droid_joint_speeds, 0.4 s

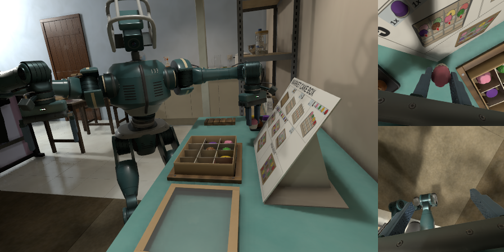R joints 120 71 -108 112 -77 96 -139, 397 -338 163, 0 0 -100, -1 -100 0, 110. L joints 85 74 -79 108 90 -96 44, 413 376 98, 0 0 -100, 18 -98 0, 34. Torso joints 265. Base. Camera 1153 -169 373, -90 32 -29, 36 93 -9

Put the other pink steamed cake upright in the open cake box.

[0.00, 0.00, 0.00, 0.00, 0.00, 0.00, 0.00, 0.00, 0.07, -0.66, -0.05, -0.06, -0.01, -0.03, 0.60, 0.70, -0.002, 0.000, 0.000, 0.000]
